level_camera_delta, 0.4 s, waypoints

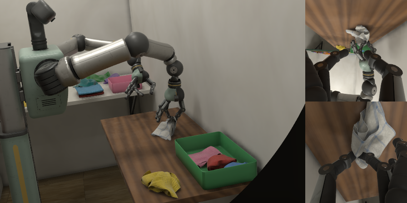R 43 615 1854, -9 100 2, -99 -9 -13, 0, tips 0 -9 144, 23 78 145, 0 9 146, -23 77 145. L -82 534 2041, 24 62 -75, 96 -2 29, 30, tips 0 25 145, 23 -101 130, 0 -23 147, -23 -103 129. Base. Camera 686, -3 27 96, 100 9 0

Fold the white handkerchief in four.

R489462495505521493500t500507497i500501500m500489495r500500500 L499495495488497495501t500500500i500498499m500500500r500499500 B500500500
